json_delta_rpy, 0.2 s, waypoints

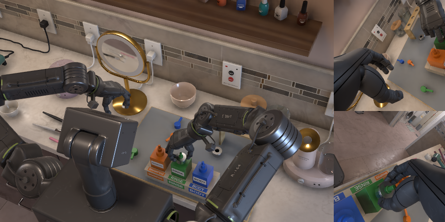R 425 7 994, 0 -1 -100, -44 90 0, 29, tips 12 19 104, 20 61 105, 5 60 105, -8 34 54, -18 33 49. L 425 219 1129, 0 0 -100, -86 50 0, 44, tips 13 -11 105, 20 -67 106, 5 -67 105, -8 -34 56, -18 -33 49. Base. Camera -331 -415 2192, 57 34 -75, 46 -89 -6

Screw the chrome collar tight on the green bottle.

{"right": {"position": {"x": -0.8, "y": -1.5, "z": 0.5}, "rotation": {"roll": 0.4, "pitch": 0.2, "yaw": -27.0}, "grip": 0.16, "thumb": {"thumb_x": 1.8, "thumb_y": 19.8, "thumb_z": -5.7}, "index": {"index_x": -1.9, "index_y": -9.8, "index_z": -1.9}, "middle": {"middle_x": -0.8, "middle_y": -10.8, "middle_z": -3.6}, "ring": {"ring_x": 0.0, "ring_y": 0.0, "ring_z": -1.1}, "little": {"little_x": 0.9, "little_y": 0.0, "little_z": -1.1}}, "left": {"position": {"x": -0.4, "y": -0.3, "z": 0.3}, "thumb": {"thumb_x": 0.1, "thumb_y": 0.5, "thumb_z": 0.0}, "index": {"index_x": 0.0, "index_y": 0.1, "index_z": 0.0}, "middle": {"middle_x": 0.0, "middle_y": 0.1, "middle_z": 0.0}, "ring": {"ring_x": 0.0, "ring_y": 0.0, "ring_z": 0.1}, "little": {"little_x": 0.1, "little_y": 0.0, "little_z": 0.1}}, "base": {"forward": 0.1, "left": -0.1, "turn_left": 0.0}}
